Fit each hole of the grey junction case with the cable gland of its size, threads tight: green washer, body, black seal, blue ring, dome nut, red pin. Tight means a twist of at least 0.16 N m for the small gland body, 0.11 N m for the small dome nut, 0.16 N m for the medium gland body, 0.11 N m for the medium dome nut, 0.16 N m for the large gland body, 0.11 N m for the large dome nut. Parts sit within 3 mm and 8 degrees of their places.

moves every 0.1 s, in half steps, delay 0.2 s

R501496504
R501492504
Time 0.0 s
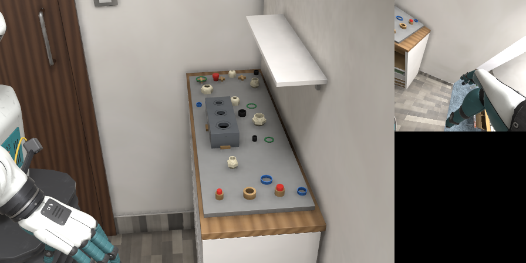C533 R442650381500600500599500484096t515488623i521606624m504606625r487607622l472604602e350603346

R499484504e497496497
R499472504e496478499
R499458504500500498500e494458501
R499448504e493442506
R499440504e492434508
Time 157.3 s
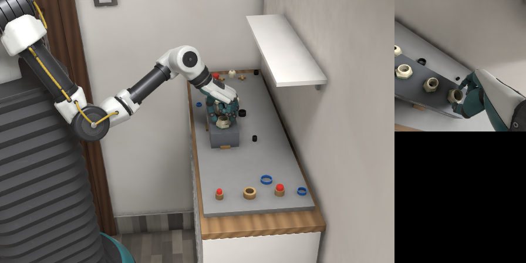C533 R511678540500600499600500504021t515521624i515572625m507543570r491540562l479540556e419657505

R498494500502390500500i500496500r500500502
R498494500502420501500t500503500i500501500
R499494502502470501500t501504500i501494499m500500499l501500499
R499498502502530501500t501510498i502487497m500500497r500500497l501500497
R499498502502576500500t501515496i502483495
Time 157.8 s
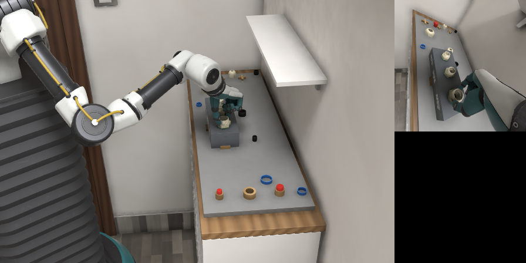C533 R511678540501600499559500581016t515526624i515570626m507543574r490540566l478539560e429645485

R496498501500604500500m500500497r500500497l501500497
R496496501500616500500t502517496i501484496m500500497r500500497l501501497
R498496500500620500500t503516496i502484496m500500497r500500497
R500496500500624500500m500500497r500500497l500500498
R498498500498626500500i502483495m500500497r500500497l500500498
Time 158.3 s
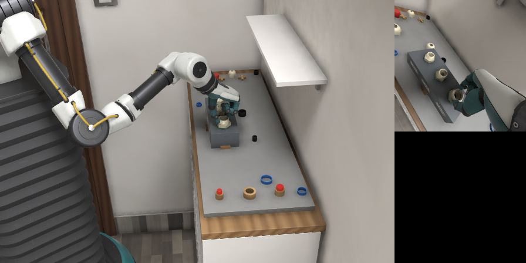C533 R511678541500600501593500537013t514527624i515568625m507543570r490540562l479539556e422653494

R499498502498626500500
R499496502498626500500m500500497r500501498l500501498
R498496500498626500500
R498496500496610501500t502511497i502490497
R498496500496556501500t500503500i500498500m500500501r500499501l500499501
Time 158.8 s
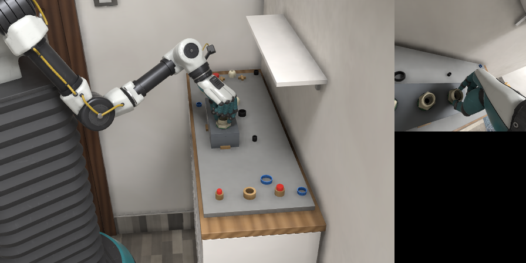C533 R511678541500600502579501439013t515527624i515567625m507543566r491540558l479540552e421656525

R498496500498492500500t500499500i500502500m500500502
R496496499500432500500t501497500i500504500
R496496499500394500500t501493500i500506500m500500502r500500501l500500501
R498496499500376500500t500489500i500510500m500500504r500500502l500500502
R498496500500374500500t500492500i500507500m500500506r499501505l500501504
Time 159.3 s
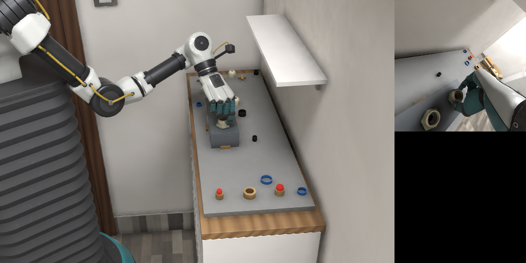C533 R511678541500600500559500419017t515524625i515570625m507543566r491540559l479539553e425653531

R499496502500374498500m500500506l500500504
R499496502500374498500r500501503
R497496503502378500500r500500502l500500502
R497494503502382500500r500500502
R497494503502386500500t500501500l501500502
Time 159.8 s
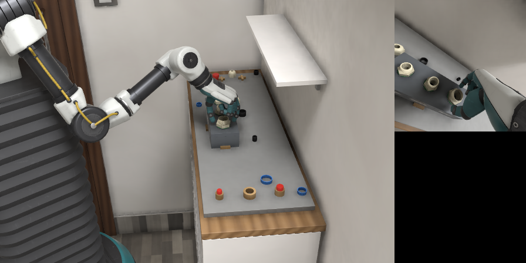C533 R511678540500600499600500508031t515515624i515579625m507543573r490541564l478539557e420657504

R499494502502390500500m499500501
R498494500502418500500
R500494502502458500500
hold
hold
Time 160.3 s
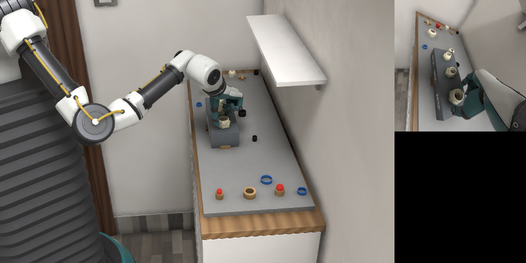C533 R511678541501600499556500583030t515515624i515579625m506543574r490541566l479539559e429645485

hold
R498496500502504501500
R498498500500508502500
R498508500500520500500
R499516502500526500500t500505500i500495500
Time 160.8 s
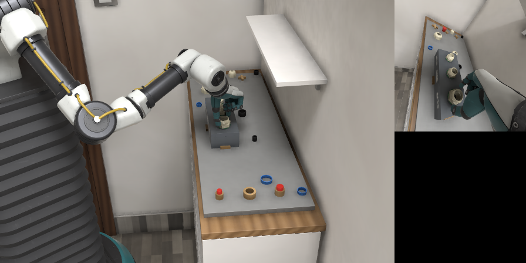C533 R511678541500600500552500585030t515515624i515579625m506543574r490541566l479539560e430644484

R497516503500524500500
Rt500505500i500495500
R498498500500506498500t500504500i500495500
R498496500500504498500t500504500
R498496500500506500500t500499500i500498500
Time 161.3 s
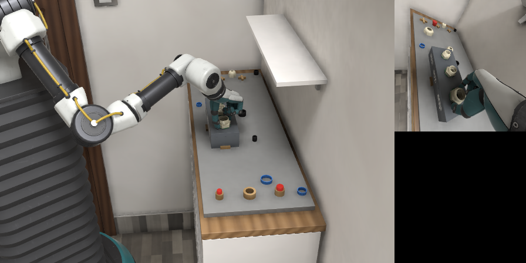C533 R511681541500600500565500576024t515520624i515574625m506543574r490541566l479539560e427647486

R498496500500508500500t501508499i501492499m500501499l500500499
R498496500500518500500t501516496i502484496m501500497r500500497l500500497
R498498500500534500500t502523494i503478494
R499498502500564500500m500500497r500500497l501500497
R499498502500592500500t502523494i502477494m500500497r500500497l501501498
